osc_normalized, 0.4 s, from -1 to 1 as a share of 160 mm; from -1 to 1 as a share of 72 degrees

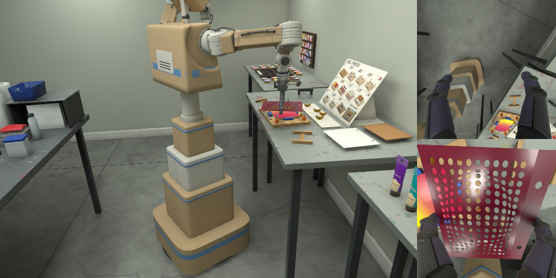R 327 -360 927, 1 0 -100, -73 -68 0, 126, tips 0 -88 136, 0 87 137. L 392 427 1131, 0 0 -100, 99 -12 0, 126, tips 0 75 146, 0 -74 147. Base. Camera -728 -1414 1412, 46 79 -40, 85 -53 -6

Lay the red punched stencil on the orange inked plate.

[0.033, 0.164, -0.002, -0.001, 0.003, 0.220, -1.00, 0.000, -0.021, 0.005, 0.000, 0.030, 0.013, 0.000, 0.000, 0.000, 0.000, 0.000, 0.000, -1.00, 0.000, 0.000, 0.000, 0.000, 0.000, 0.000, 0.000, 0.000, 0.000]
